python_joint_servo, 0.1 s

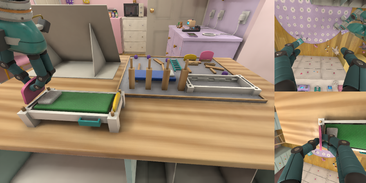R joints 90 45 -85 95 -104 63 32, 532 -65 909, 30 14 -94, -70 -64 -32, 1, tips 0 -9 145, 12 9 146, -12 9 147. L joints 64 111 -40 124 -64 93 -104, 300 389 1097, 0 0 -100, -76 -65 0, 112, tips 0 66 145, 12 -64 147, -12 -64 147. Torso joints 485. Base. Head -46 35. Camera 170 -63 1058, 57 -59 -57, -72 -70 0
right.servo_j([1.577, 0.790, -1.482, 1.660, -1.817, 1.099, 0.552])
right.gripper.move(0.001)
right.move_thumb(0.000, -0.009, 0.145)
right.move_index(0.012, 0.009, 0.146)
right.move_middle(-0.012, 0.009, 0.147)
left.servo_j([1.110, 1.943, -0.691, 2.156, -1.124, 1.622, -1.812])
left.gripper.move(0.112)
left.move_thumb(0.000, 0.066, 0.145)
left.move_index(0.012, -0.064, 0.147)
left.move_middle(-0.012, -0.064, 0.147)
torso.move(0.485)
base.move(0.000, 0.000, 0.000)
head.move(-0.797, 0.612)

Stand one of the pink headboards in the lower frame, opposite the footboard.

right.servo_j([1.586, 0.769, -1.488, 1.634, -1.804, 1.122, 0.540])
right.gripper.move(0.000)
right.move_thumb(0.000, 0.004, 0.139)
right.move_index(0.012, 0.001, 0.143)
right.move_middle(-0.012, -0.001, 0.143)
left.servo_j([1.109, 1.943, -0.691, 2.155, -1.124, 1.621, -1.813])
left.gripper.move(0.113)
left.move_index(0.012, -0.065, 0.147)
left.move_middle(-0.012, -0.065, 0.147)
